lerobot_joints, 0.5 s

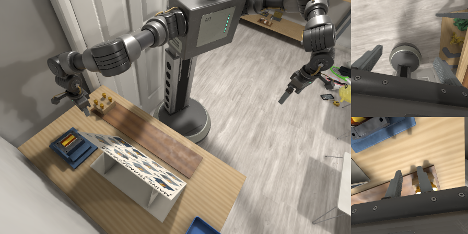R joints 113 53 95 98 65 10 14, 98 -733 110, 0 0 -100, -98 -22 0, 32. L joints 118 -2 -120 63 -75 39 152, 611 70 279, 0 0 -100, 0 -100 0, 110. Torso joints 744. Base. Camera 785 -710 901, -45 36 -82, 54 84 7
{"right_j1.pos": 113.3, "right_j2.pos": 53.1, "right_j3.pos": 94.7, "right_j4.pos": 98.2, "right_j5.pos": 64.5, "right_j6.pos": 10.2, "right_j7.pos": 14.2, "right_grip.pos": 29, "left_j1.pos": 118.3, "left_j2.pos": -2.2, "left_j3.pos": -120.5, "left_j4.pos": 62.8, "left_j5.pos": -75.4, "left_j6.pos": 39.2, "left_j7.pos": 152.4, "left_grip.pos": 100, "t1.pos": 743.5, "forward.pos": 0.0, "left.pos": 0.0, "turn_left.pos": 0.0}

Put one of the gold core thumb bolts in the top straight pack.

{"right_j1.pos": 109.5, "right_j2.pos": 50.7, "right_j3.pos": 94.0, "right_j4.pos": 117.2, "right_j5.pos": 67.4, "right_j6.pos": 2.5, "right_j7.pos": -48.5, "right_grip.pos": 29, "left_j1.pos": 118.2, "left_j2.pos": -2.3, "left_j3.pos": -120.5, "left_j4.pos": 62.8, "left_j5.pos": -75.3, "left_j6.pos": 39.1, "left_j7.pos": 152.5, "left_grip.pos": 100, "t1.pos": 744.5, "forward.pos": -0.1, "left.pos": 0.0, "turn_left.pos": 0.0}
